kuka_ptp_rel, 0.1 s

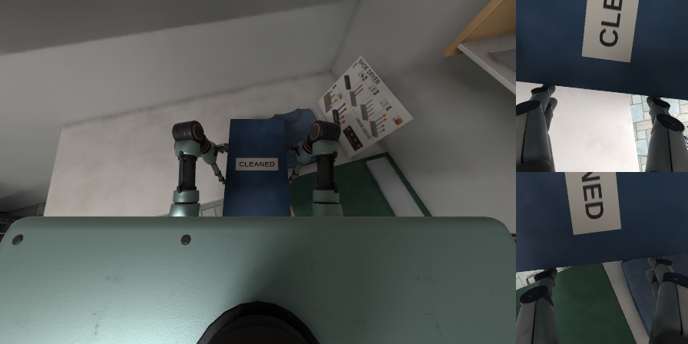R joints 5 -6 102 11 -107 8, 443 -138 156, 0 28 -96, 100 -7 -2, 126, tips 0 -75 146, 12 74 146, -12 74 147. L joints 5 -4 102 13 -107 8, 442 149 154, -1 -29 -96, -100 -7 3, 126, tips 0 75 146, 12 -74 146, -12 -74 146. Torso joints 901. Base. Head 0 66. Camera 115 1 819, 41 0 -91, 0 -100 0

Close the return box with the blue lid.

R: PTP_REL {A1 0.04, A2 -0.01, A3 -0.06, A4 -0.02, A5 0.01, A6 0.00}
L: PTP_REL {A1 0.04, A2 0.03, A3 -0.07, A4 0.03, A5 0.02, A6 0.01}
SET_base({forward -2.3, left -2.4, turn_left -0.61})
